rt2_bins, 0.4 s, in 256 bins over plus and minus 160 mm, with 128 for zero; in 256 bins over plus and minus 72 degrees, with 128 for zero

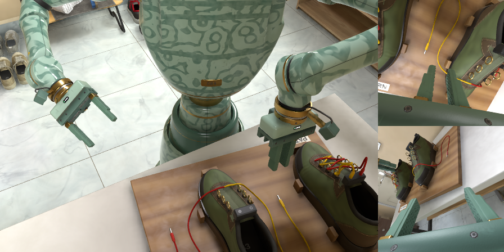R 358 -287 115, 63 70 -33, 43 -68 -60, 76. L 506 116 173, 22 -5 -97, 44 -88 15, 20. Base. Camera 1004 -91 862, -66 2 -75, 3 100 1

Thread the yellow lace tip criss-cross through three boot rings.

0 160 167 151 154 151 121 110 138 141 83 135 141 115 209 128 128 128
